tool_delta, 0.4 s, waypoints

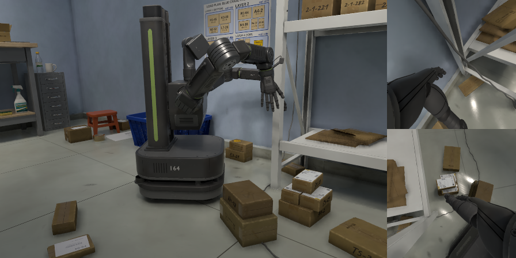R 357 164 1338, 20 68 71, 5 71 -70, 31, tips 58 74 73, 28 113 88, 5 121 93, -18 114 89, -39 96 78. L 498 282 1737, -28 90 -34, -83 -40 -38, 81, tips 14 30 91, 18 -110 90, 4 -111 91, -11 -112 87, -27 -105 69. Base. Camera 673, -1 22 97, 100 3 0

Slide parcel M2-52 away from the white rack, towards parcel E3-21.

R500500500500500500499t500500500i500500500m500500500r500500500l500500500 L497492524500500500500t498501498i500500500m500500500r500501500l500500500 B500500500
